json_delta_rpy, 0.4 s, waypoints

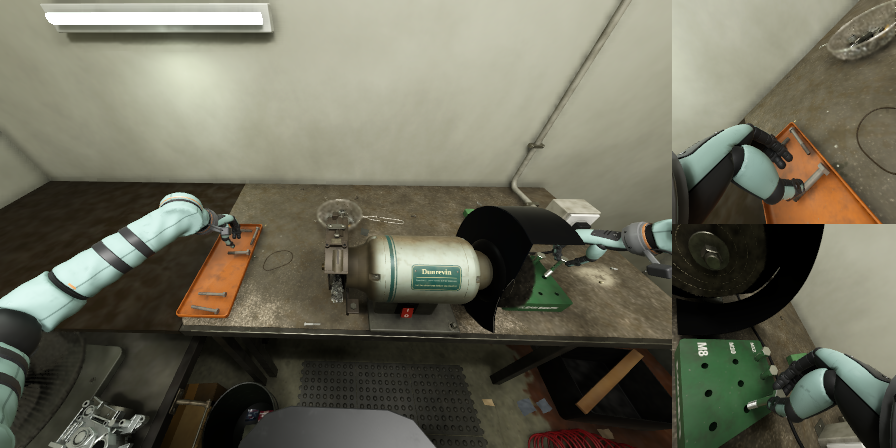R 456 -537 120, 3 -2 -100, 86 52 2, 9, tips 13 28 104, 18 49 105, 4 52 105. L 542 315 68, -2 -6 -100, -100 -1 3, 24, tips 13 -21 104, 18 -58 105, 4 -57 105. Base. Head 2 40. Camera 102 3 551, 73 2 -68, 3 -100 0

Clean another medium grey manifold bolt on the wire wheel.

{"right": {"position": {"x": 0.2, "y": 0.2, "z": -0.1}, "grip": 0.00, "thumb": {"thumb_x": -0.2, "thumb_y": 9.0, "thumb_z": -2.9}, "index": {"index_x": -0.3, "index_y": -2.8, "index_z": -1.0}, "middle": {"middle_x": -0.2, "middle_y": -6.5, "middle_z": -2.8}}, "left": {"position": {"x": 0.5, "y": -0.8, "z": 0.2}, "thumb": {"thumb_x": 0.1, "thumb_y": 0.2, "thumb_z": 0.0}, "index": {"index_x": 0.0, "index_y": -0.1, "index_z": 0.0}, "middle": {"middle_x": 0.0, "middle_y": -0.6, "middle_z": 0.0}}, "base": {"forward": 0.4, "left": -0.1, "turn_left": 0.0}}
